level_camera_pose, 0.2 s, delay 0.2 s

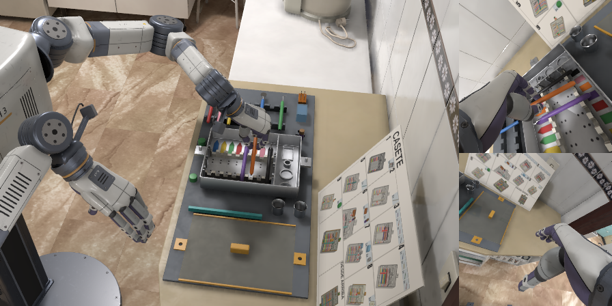R -189 810 636, 0 100 0, 94 0 -33, 96, tips 15 -12 123, 21 106 124, 4 106 125, -13 107 122, -28 104 102. L 86 1002 1037, 2 99 14, -100 1 8, 0, tips 15 -37 124, 17 -57 125, 7 -45 63, -10 -43 56, -22 -41 51. Base. Camera 1078, 1 71 71, 100 -2 0
R453703409500600500594500467096t500500500i500500500m500500500r500500500l500500500 L521750509502599514400501508000t500500500i500500500m500500500r500500500l500500500 B500500500

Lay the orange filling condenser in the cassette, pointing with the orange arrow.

R453702409 L521751507502599515400501508000t501490497i501510496l501501501
